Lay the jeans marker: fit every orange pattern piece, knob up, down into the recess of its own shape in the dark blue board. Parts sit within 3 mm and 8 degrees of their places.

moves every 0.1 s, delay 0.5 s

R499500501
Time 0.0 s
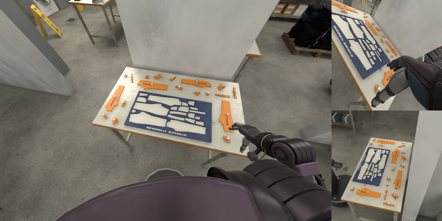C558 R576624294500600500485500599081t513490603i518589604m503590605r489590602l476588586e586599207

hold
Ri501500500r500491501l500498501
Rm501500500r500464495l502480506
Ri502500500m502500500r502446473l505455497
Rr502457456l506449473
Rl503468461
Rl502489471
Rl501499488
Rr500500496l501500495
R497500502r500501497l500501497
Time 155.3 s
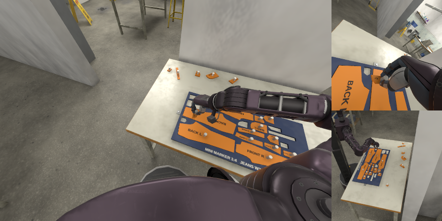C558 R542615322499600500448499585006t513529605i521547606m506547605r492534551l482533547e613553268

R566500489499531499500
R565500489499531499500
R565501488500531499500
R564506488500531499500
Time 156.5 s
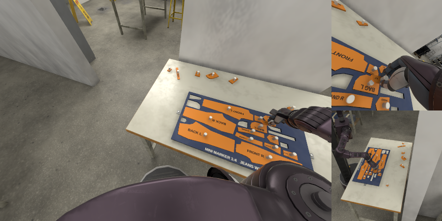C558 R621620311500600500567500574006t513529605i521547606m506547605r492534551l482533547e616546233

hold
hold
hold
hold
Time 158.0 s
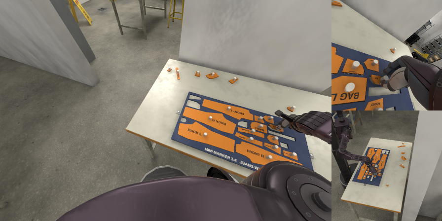C558 R632626309500600500579499562006t513529605i521547606m506547605r492534551l482533547e616547236

R500501501500499500500
R500502501500497500500
R500505500
R500507500
R499506500
R499503501
hold
R499500500
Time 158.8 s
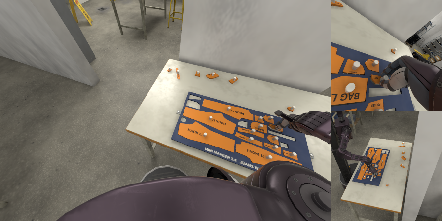C558 R632627310500600500577500564006t513529605i521547606m506547605r492534551l482533547e616547236

hold
hold
hold
R499499500t500502500i500499500m500499500
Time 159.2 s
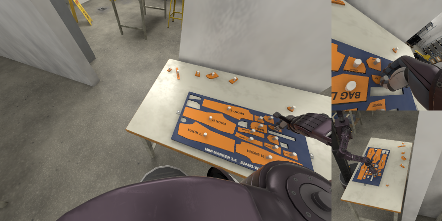C558 R632629310500600500577500564006t513529605i521547606m506547605r492534551l482533547e616548237

R499498500t500499500i500499500m500499500
Rt500498500i500502500m500502500
R499497501t500496500i500504500m500504500
R497491505t500492500i501512500m500510500r500500501l500500501
R495483512t500494500i499510500r500500502
R490477527t500497500i499506500r500500503
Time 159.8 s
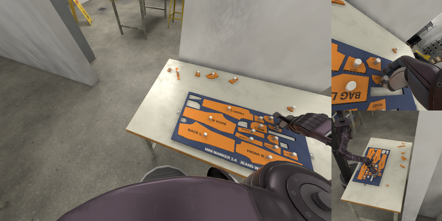C558 R632629310500600500577500564006t513528605i521547606m506547605r492534551l482533547e616548238

R485475543m499502500r500499502l500500501
R481483556m499500500r500500502l500500501
R479494561l500500501
R478499563500500500500r500500501l500500501
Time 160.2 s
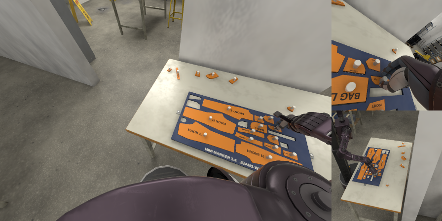C558 R632626311500600500577500564019t513522605i521554606m506554605r492534552l482533547e616547238

R479499561l500500501
R480499557
R482500550
R488502535l501500501e485504534
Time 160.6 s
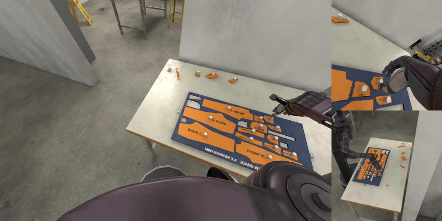C558 R627619326500600500577500564024t513521605i520557606m505557605r492534554l482533548e617549248

R493503518
R497502506
R499501501
hold
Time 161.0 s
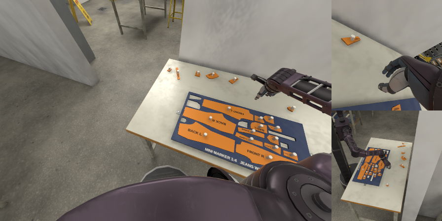C558 R618618351500600500577501564024t513521605i520557606m505557605r492534555l482533549e612554272

hold
R499499499
hold
R500499498
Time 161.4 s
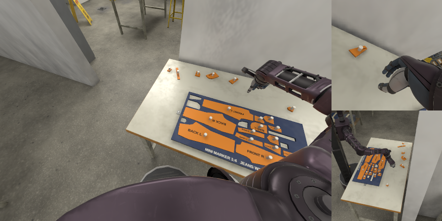C558 R615620361500600500577500564024t513521605i520557606m505557605r492534555l482533550e607556282

hold
hold
R499499499
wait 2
B502499505
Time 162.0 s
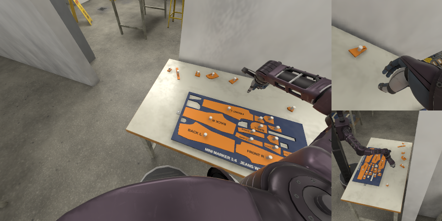C558 R615620361500600500577500564024t513521605i520557606m505557605r492534555l483533550e607556281

B508497518
B516494536
B523491551
B526489560
B527490561
B524491555
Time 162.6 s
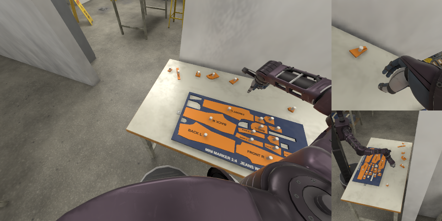C558 R615619361500600500577500564024t513521605i520557606m505557605r492534555l483533550e608556281

B518493541
B510496524
hold
hold
